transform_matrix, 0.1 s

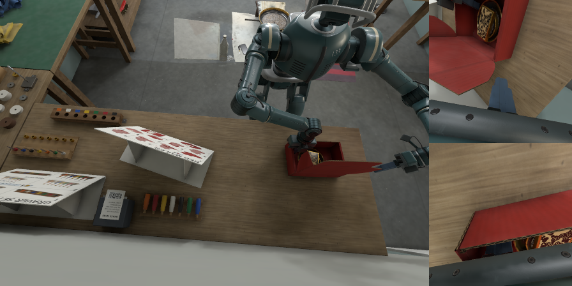R 443 -31 16, 15 1 -99, 0 100 1, 0. L 558 252 140, 17 -65 -74, 1 75 -66, 0. Base. Camera 769 -437 906, -38 1 -93, -2 100 2
right matrix: -0.989 0.002 0.145 0.443 0.004 1.000 0.013 -0.031 -0.145 0.013 -0.989 0.016; gripper: 0.000
left matrix: -0.986 0.007 0.168 0.558 -0.106 0.749 -0.654 0.252 -0.130 -0.662 -0.738 0.140; gripper: 0.000
base: 0.000 0.000 0.000

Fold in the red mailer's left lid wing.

right matrix: -0.991 0.002 0.137 0.443 0.004 1.000 0.012 -0.031 -0.137 0.013 -0.991 0.000
left matrix: -0.984 0.004 0.178 0.587 -0.122 0.712 -0.692 0.236 -0.129 -0.702 -0.700 0.140
